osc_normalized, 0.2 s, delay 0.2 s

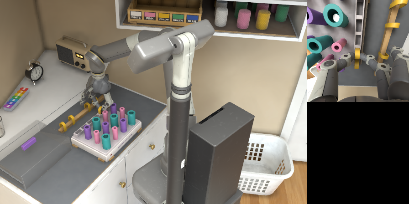R 629 -26 911, 0 2 -100, 97 26 1, 10, tips 0 -19 175, 30 94 176, 0 14 178, -30 94 176. Base. Camera -505 680 1986, 57 -53 -62, -68 -74 1

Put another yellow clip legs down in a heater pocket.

[0.002, 0.000, 0.002, 0.000, 0.000, 0.000, 0.79, 0.000, 0.000, 0.000, 0.000, 0.006, -0.003, 0.000, 0.006, 0.000, 0.000, 0.006, -0.003, 0.000, 0.000, 0.000]
